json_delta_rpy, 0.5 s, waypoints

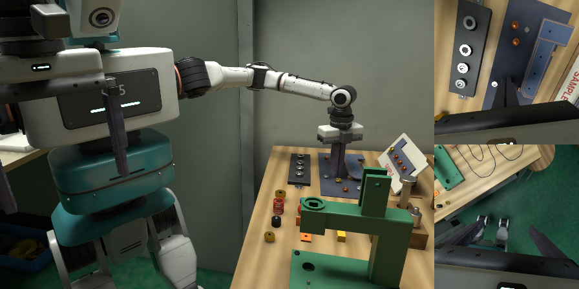R 349 -133 306, 0 0 -100, 0 -100 0, 128. L 259 641 19, 0 0 -100, 46 89 0, 2. Base. Camera 745 -165 485, -77 53 -37, 58 81 -5

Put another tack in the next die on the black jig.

{"left": {"position": {"x": -1.9, "y": -1.1, "z": 15.0}, "rotation": {"roll": 0.0, "pitch": 0.0, "yaw": -0.5}, "grip": 0.00}, "base": {"forward": -0.3, "left": 0.1, "turn_left": 0.0}}
